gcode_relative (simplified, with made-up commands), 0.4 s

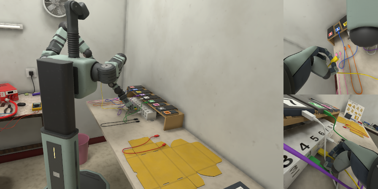R 411 -269 19, 33 -33 -89, -70 -71 1, 2, tips 15 28 90, 15 49 92, 6 36 62, -8 34 55. L 449 18 201, -5 -12 -99, -94 34 1, 2, tips 17 -28 90, 19 -48 92, 5 -38 53, -9 -36 47. Base. Camera -886 -720 647, 90 27 -33, 31 -95 8

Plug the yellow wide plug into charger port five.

T1 G91 G1 X4.7 Y-5.2 Z0.3 A-0.1 B-0.3 C-3.7 S0.6
T1 M100 (thumb) -0.3 3.7 -2.0
T1 M100 (index) 0.6 -5.0 -2.0
T1 M100 (middle) 0.0 0.0 -1.5
T1 M100 (ring) -1.0 0.0 -0.1
T2 G91 G1 X-0.1 Y0.4 Z0.0 A0.0 B0.0 C0.0 S0.0
